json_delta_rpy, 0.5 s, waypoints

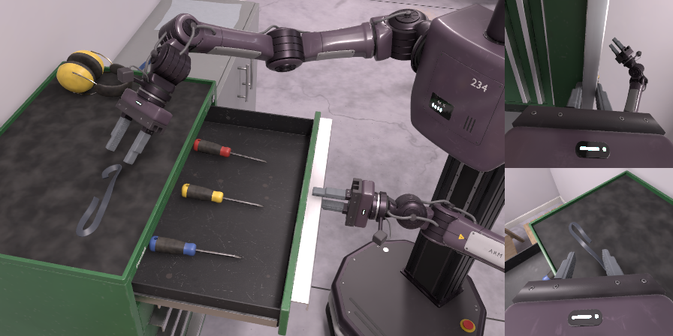R 793 -313 198, 70 17 -69, 24 -97 0, 51. L 437 -83 64, 71 -70 0, 0 0 100, 24. Camera 1024 487 880, -43 -60 -67, -83 56 3

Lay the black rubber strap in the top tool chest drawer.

{"right": {"position": {"x": 9.2, "y": -1.5, "z": 0.7}, "rotation": {"roll": -0.6, "pitch": 1.0, "yaw": -0.4}}, "left": {"position": {"x": 0.6, "y": 0.6, "z": 0.3}, "rotation": {"roll": 0.0, "pitch": 0.0, "yaw": -0.3}, "grip": 0.00}}
